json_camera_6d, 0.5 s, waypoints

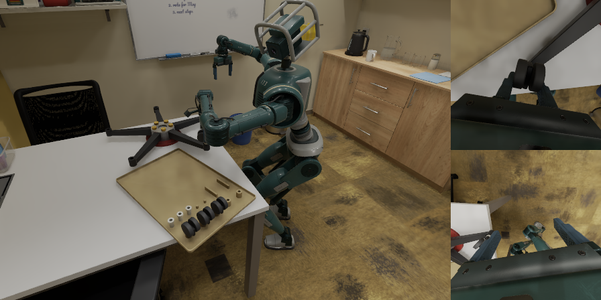R -16 -479 1607, 0 83 56, 77 -36 52, 110. L -97 -66 1234, -3 83 55, -4 -55 83, 43. Base. Camera 733, -1 -83 -56
{"right": {"position": [-0.016, -0.479, 1.607], "rotation": [-0.635, -0.434, 0.639, 0.773, -0.357, 0.525], "gripper": 0.110}, "left": {"position": [-0.097, -0.066, 1.234], "rotation": [-0.999, -0.002, -0.052, -0.043, -0.551, 0.834], "gripper": 0.043}, "base": [0.000, 0.000, 0.000]}

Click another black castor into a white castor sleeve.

{"right": {"position": [-0.017, -0.479, 1.608], "rotation": [-0.635, -0.434, 0.639, 0.773, -0.356, 0.526], "gripper": 0.110}, "left": {"position": [-0.057, -0.123, 1.328], "rotation": [-0.909, 0.205, -0.363, -0.416, -0.498, 0.761], "gripper": 0.033}, "base": [0.000, 0.000, 0.000]}
